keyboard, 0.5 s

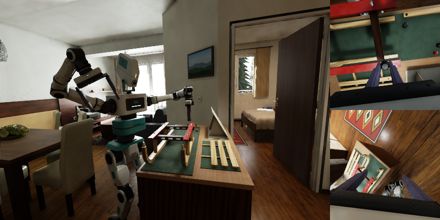R -303 59 757, 40 91 10, -89 41 -19, 128. L 203 273 1319, 0 100 0, 25 0 97, 30. Base. Camera 504, -1 14 99, 100 5 0

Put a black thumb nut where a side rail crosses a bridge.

L> a7 r1 s18 q3 x30
